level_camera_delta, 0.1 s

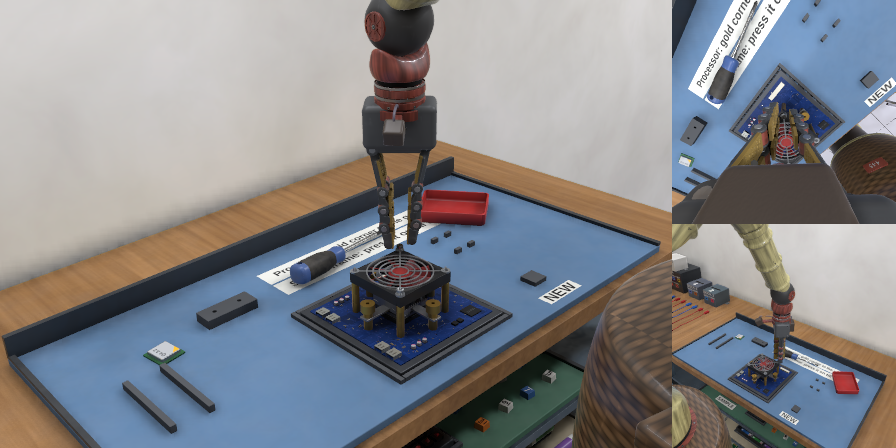R 66 484 980, 0 100 0, 99 0 -11, 17. Camera 596, -2 43 90, 100 4 0

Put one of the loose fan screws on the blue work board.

R500504501500500500500
